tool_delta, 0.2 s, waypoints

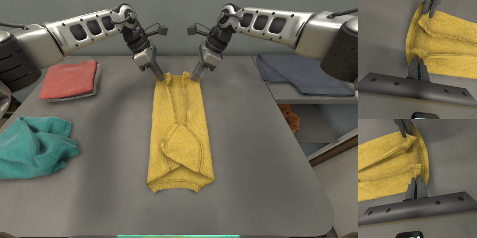R 58 348 471, -42 91 -1, -1 1 100, 4. L -68 349 470, 42 91 -1, 0 -1 -100, 4. Base. Head 0 53. Camera 1171, 0 80 61, 100 0 0

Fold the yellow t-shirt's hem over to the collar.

R513490470502500501496 L514512471498500499496 B500500500 E500500
